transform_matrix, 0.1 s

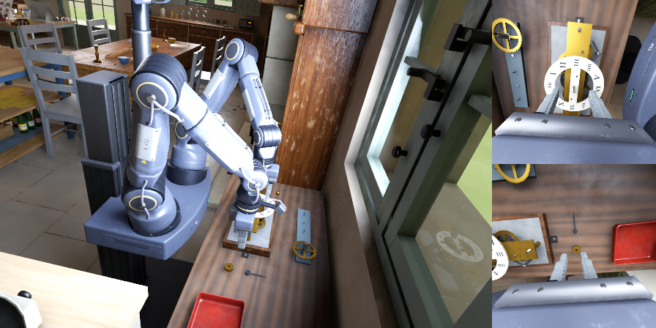R 351 -192 128, 0 0 -100, 1 -100 0, 26. L 360 27 141, 0 0 -100, -100 -1 0, 58. Base. Camera 404 -833 750, -10 86 -50, 98 18 12
right matrix: 1.000 0.011 -0.001 0.351 0.011 -1.000 0.001 -0.192 -0.001 -0.001 -1.000 0.128; gripper: 0.026
left matrix: 0.006 -1.000 0.001 0.360 -1.000 -0.006 0.000 0.027 0.000 -0.001 -1.000 0.141; gripper: 0.058
base: 0.000 0.000 0.000

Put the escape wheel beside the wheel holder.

left matrix: 0.008 -1.000 0.000 0.360 -1.000 -0.008 0.000 0.027 0.000 0.000 -1.000 0.127
